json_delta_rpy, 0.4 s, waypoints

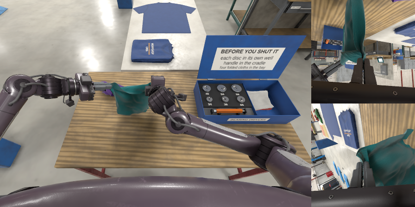R 542 6 271, 81 11 -58, -59 5 -81, 2. L 539 209 270, 44 -77 -47, 89 46 8, 2. Base. Head 0 56. Camera 126 2 749, 56 0 -83, 0 -100 0

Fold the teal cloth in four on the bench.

{"right": {"position": {"x": -2.4, "y": -1.1, "z": -3.3}, "rotation": {"roll": -2.1, "pitch": 3.7, "yaw": -1.0}, "grip": 0.03}, "left": {"position": {"x": 3.0, "y": 12.0, "z": -3.7}, "rotation": {"roll": -0.1, "pitch": 0.6, "yaw": -6.0}}, "base": {"forward": 0.0, "left": -0.2, "turn_left": 0.0}}
